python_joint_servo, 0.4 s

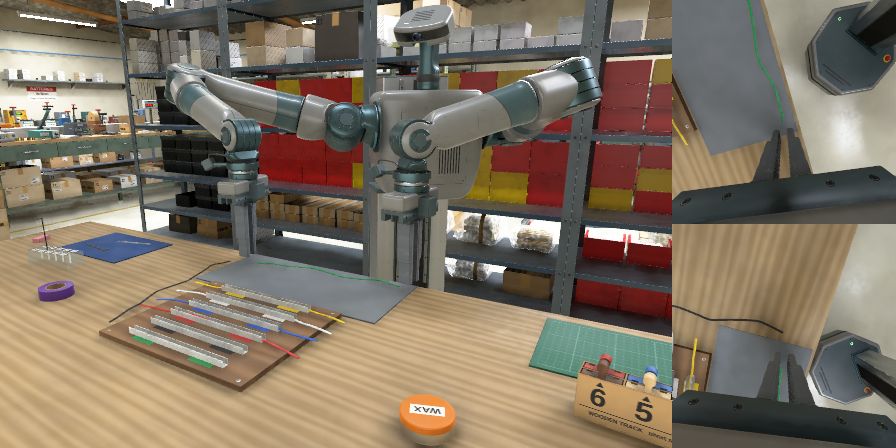R joints 26 108 -39 136 -87 70 -23, 324 -501 28, 0 0 -100, -85 52 0, 13. L joints 103 -9 -107 81 -74 74 -51, 543 -183 29, 1 0 -100, -69 73 -1, 13. Torso joints 616. Camera 1369 -421 350, -96 11 -25, 12 99 -1
right.servo_j([0.447, 1.892, -0.680, 2.366, -1.519, 1.220, -0.410])
right.gripper.move(0.013)
left.servo_j([1.801, -0.155, -1.868, 1.408, -1.293, 1.285, -0.892])
left.gripper.move(0.013)
torso.move(0.616)

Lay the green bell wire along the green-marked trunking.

right.servo_j([0.428, 1.846, -0.630, 2.371, -1.529, 1.266, -0.369])
left.servo_j([1.805, -0.175, -1.874, 1.410, -1.281, 1.279, -0.840])
